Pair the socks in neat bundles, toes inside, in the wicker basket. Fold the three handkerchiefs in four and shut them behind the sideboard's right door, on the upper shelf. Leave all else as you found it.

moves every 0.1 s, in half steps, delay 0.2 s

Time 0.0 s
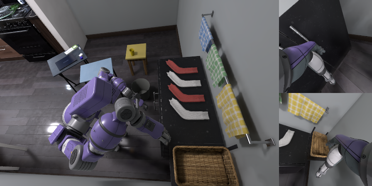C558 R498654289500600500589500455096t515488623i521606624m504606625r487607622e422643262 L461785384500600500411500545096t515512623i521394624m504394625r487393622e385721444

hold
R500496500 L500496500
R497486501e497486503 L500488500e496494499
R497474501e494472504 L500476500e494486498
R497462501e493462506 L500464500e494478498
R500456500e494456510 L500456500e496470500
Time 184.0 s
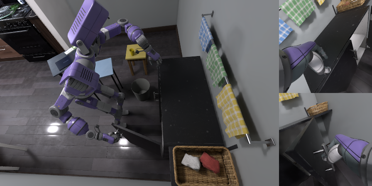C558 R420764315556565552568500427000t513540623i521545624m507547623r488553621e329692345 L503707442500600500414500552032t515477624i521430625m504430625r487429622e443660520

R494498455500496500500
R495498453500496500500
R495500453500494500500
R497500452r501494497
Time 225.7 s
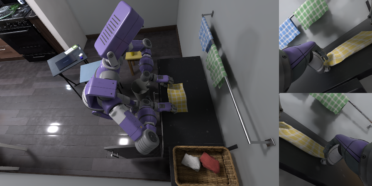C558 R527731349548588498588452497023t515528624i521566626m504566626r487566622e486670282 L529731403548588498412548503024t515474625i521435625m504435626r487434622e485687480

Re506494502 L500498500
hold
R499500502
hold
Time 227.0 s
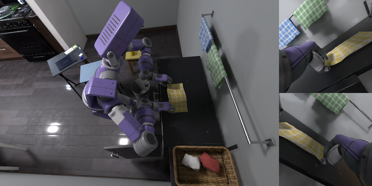C558 R522728348540592500592460501023t515528624i521566626m504566626r487566622e481666277 L525728404540592497409540508022t515472625i521435625m504435626r487434622e485684483

R502476490497478518500 L508476507504520517500e506446528
R505476487497478518500 L510476508505522519500
R508474486497478518500 L511474511505522519500
R512474485499480519500 L514474514504522519500
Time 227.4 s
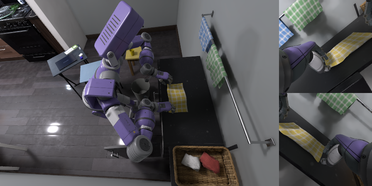C558 R522724346529596502595471515023t515528624i521566626m504566626r487566622e475656270 L526724405529596496407529521022t515472625i521435625m504435626r487434622e486673489

R518472486499480519500 L517472517504522519500
R520474486498482516500 L516474519504518517500
R520478488497486514500 L515478517504514512500
R514486491499490508500 L513486511503510510500
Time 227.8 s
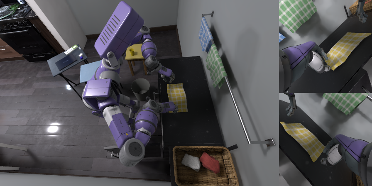C558 R525718343515599504594485530023t515528624i521566626m504566626r487566622e470647266 L528718408515599495408515537022t515472625i521435625m504435626r487434622e483662494

R508494497e500484500 L505494504500504504500
Re505490504
hold
hold
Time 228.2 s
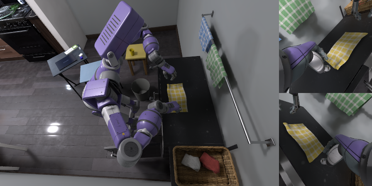C558 R527715342510599504593489536023t515528624i521566626m504566626r487566622e470643267 L530715410509600496410510542022t515472625i521435625m504435626r487434622e483659496

hold
R507500498499494502500 L501500498500506500500
R513500499499486504500e498504499 L500500496502514501500
R522500498497480501500 L498500493502522501500
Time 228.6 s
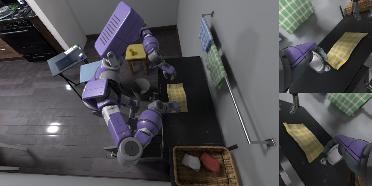C558 R527716342510599504593490536023t515528624i521566626m504566626r487566622e470643267 L530716410509600496410510543022t515472625i521435625m504435626r487434622e483659496

R529502498497474501500 L497502486501526503500
R530502499499472504500e514490508 L495502481503528503500
R530500501499472504500e516492508 L497502475503528503500
R527502502497472501500e518490509 L496502473503528503500
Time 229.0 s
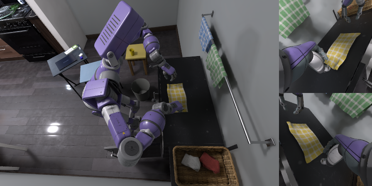C558 R532716341507600503586492551023t515528624i521566626m504566626r487566622e472642268 L529716408507600496418508557022t515472625i521435625m504435626r487434622e483657495

R527502502497472501500e523490513 L493502467503528503500
R527502502497474501500e526494516 L496500466502528501500
R525504503497474503500e523502513 L495504464501528503500
R524504505497472503500e523508513 L494504459503528503500
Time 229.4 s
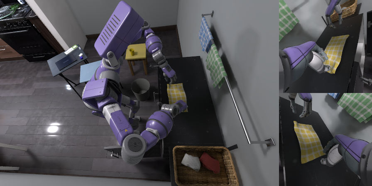C558 R538716342504600503573495568023t515528624i521566626m504566626r487566622e476640270 L528716402504600497432505574022t515472625i521435625m504435626r487434622e488656492

R523504507497472503500 L493504457503528503500e535488466
R521504506499472502500 L496502455502528501500e533486464
R521504508499472502500 L496506455502528501500
R518506509497472503500 L494506455503528503500
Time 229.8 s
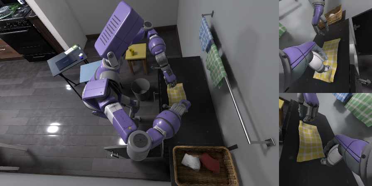C558 R543717343502600501558498582023t515528624i521566626m504566626r487566622e482642274 L527717393502600498450502587022t515472625i521435625m504435626r487434622e496654484

R517506511497472501500 L494506450501528503500
R515508512497472501500 L496510445500528500500
R515512512500472500500 L498514439500526500500
R516518515500472500500 L499518431500526500500
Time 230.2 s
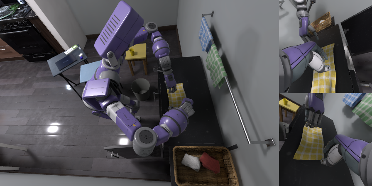C558 R547719346500600500537500593023t515528624i521566626m504566626r487566622e487646278 L526719381500600500472500596022t515472625i521435625m504435626r487434622e503654475

R514526514500472500500 L500524423500526500500e533512425
R514530514500472500500 L499528414500526500500e531516414
R514530514500474500500 L501528415500524500500e523524412
R512526513499478497500 L500524427498520499500e514524424
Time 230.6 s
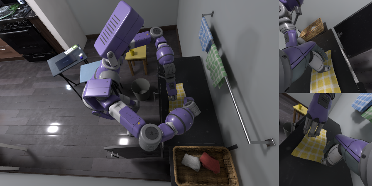C558 R550723349499600500519500598023t515528624i521566626m504566626r487566622e493652284 L526723366500600500489500599022t515472625i521435625m504435626r487434622e511657458

R506522511499484497500 L499520446498516499500
R502512505500490500500 L499510470
hold
hold
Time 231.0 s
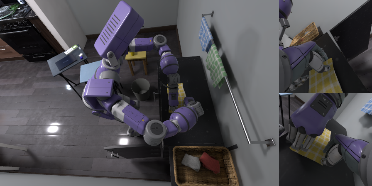C558 R552728351500600500503500600023t515528624i521566626m504566626r487566622e497656289 L526728352500600500504500600022t515472625i521435625m504435626r487434622e513661445

L502500501500500500500
hold
L500500500
hold
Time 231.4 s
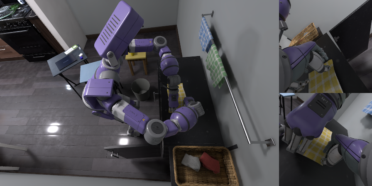C558 R552728351500600500503500600023t515528624i521566626m504566626r487566622e497656289 L527728352500600500504500600022t515472625i521435625m504435626r487434622e513662445

R499506502 L500508500
R499516502 L500516500
R499520502 L500520500
R499520502 L500520500
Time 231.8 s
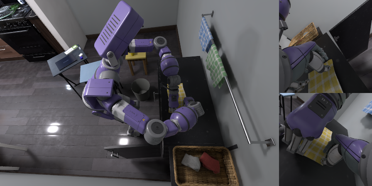C558 R552730351500600500504500600023t515528624i521566626m504566626r487566622e497657290 L527730352500600500504500600022t515472625i521435625m504435626r487434622e513663445

R501518503 L500518500
R501518503 L500518500
hold
hold
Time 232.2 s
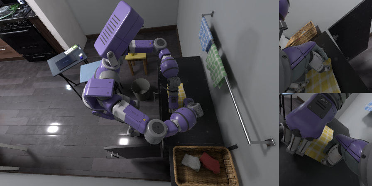C558 R552734352500600500503500600023t515528624i521566626m504566626r487566622e497659291 L527734352500600500504500600022t515472625i521435625m504435626r487434622e513665444

hold
R499502502t500504500i500495500m500495500r500496500 L500504504t500494500i500504500m500505500r500505500
R499502504r500495500
R500502504t500504500i500495500m500494500r500495500 L500504506t500494500i500505500m500505500r500506500
R500502504t500504500i500495500m500494500r500495500 L500504506t500494499i500505500m500505500r500506500
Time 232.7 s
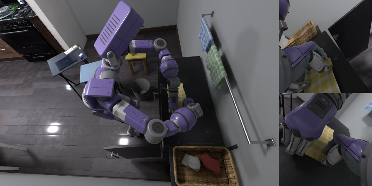C558 R552734352500600500504500600018t515530624i521563626m504563626r487564622e497660291 L527734352500600500504500600017t515469625i521437625m504438625r487437622e513665445

R500502504i500495500m500494500r500495500 L500504506t500494499i500505500m500505500r500506500
R500502504t500504500i500494500m500494500r500495500 L500504506t500494500i500505500m500505500r500506500
R501502503t500504500i500494500m500494500r500495500 L502504507i500505500m500505500r500506500
R500504504t500504500i500494499m500494499r500495500 L502504507t501495500i500506500m500505500r500506500
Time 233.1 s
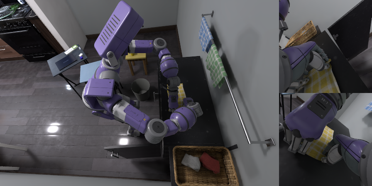C558 R552734353500600500504500600007t515534624i521557626m504555626r487557622e497660292 L527734353500600500504500600005t514463624i521443626m504444625r487444622e512665446

R502504505t500505500i500493499m500494500r500495500e505494504 L500504506t501493500i500506500m500506500r500506499
R500504504t499506500r500495500 L500504506t501492499i500507498m500506499
Rt499503499m500499499r500495500 Lt501494499i500505499m501503499
Rt500512497i499494498m500496498 L500506504t502486495i499508497m501505497r500501500
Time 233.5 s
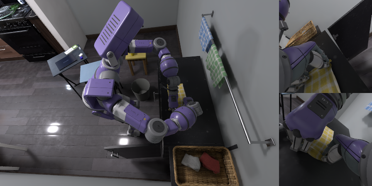C558 R552734354500600500504500600000t516536625i521551626m504548626r487550622e498659292 L527733354500600499504501600000t514461626i521449626m503448627r487452621e512665447

Rt501520493i499489496m501494497 Lt503478492i498511496m501507497
Rt502525490i499486494m501493497 Lt503473489i498515494m501509496
hold
Rt501524490
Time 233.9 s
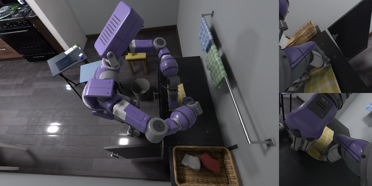C558 R552734354500600500504500600000t516538625i521549625m504547625r487547622e498659292 L527734354500600500504500600000t514460626i521449626m504449626r487453622e512665447

hold
Ri493489495
R500502500 L499504502
R501494503498500499500i495487494 L500496504500500500500
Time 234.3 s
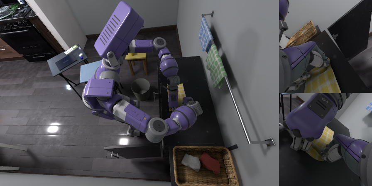C558 R552734355500600500503500600000t516540624i523550626m504545625r487547622e498659292 L527734354500600500504500600000t513458625i522454624m504449626r487453622e512665447

R502482505496500499500 L502484507497500501500e500488511
R502470511496500500500 L502472511494500500500e500480522
R500464517493500502500i493488495 L501464515494500500500e497484529
R500464522493500502500 L500464522493500502500e493492534
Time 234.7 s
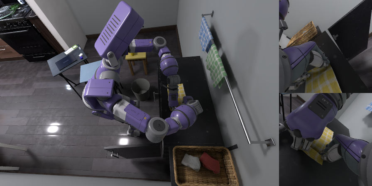C558 R552730356500600498504502600000t517541624i527548625m504546625r487547622e499656292 L527730355500600498504502600000t512457625i522454624m504449626r487453622e512663450

R503464525494500500500 L501464524493500502500e492488538
R502468529494500500500i496486494 L502468529493500502500e491488539
R500472532493500502500 L503472531494500500500
R501474535493500502500 L503474536494500500500
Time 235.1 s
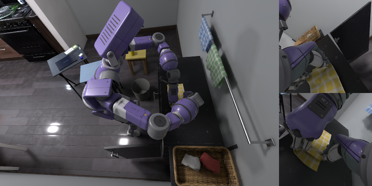C558 R552722362500600492504508600000t516541624i524549625m504545625r487547622e501650295 L527722361500600492504508600000t512457625i522454624m504449626r487453622e511660457

R501478535494500500500i495487494 L503478536493500502500
R501484530496500500500 L503484531495500502500
R501490524496500500500 L500490522496502500500
R502494511 L502496511
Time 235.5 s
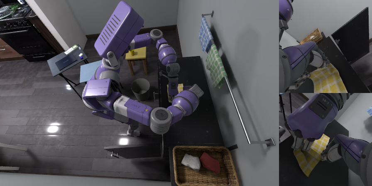C558 R552718368500599488503512599000t516541624i524548625m504545625r487547622e504646301 L527718368499599488503512599000t512457625i522454624m504449626r487453622e507660466

R501498503 L500500504500500500500
hold
hold
R498504493502500501500 L499504491502500501500
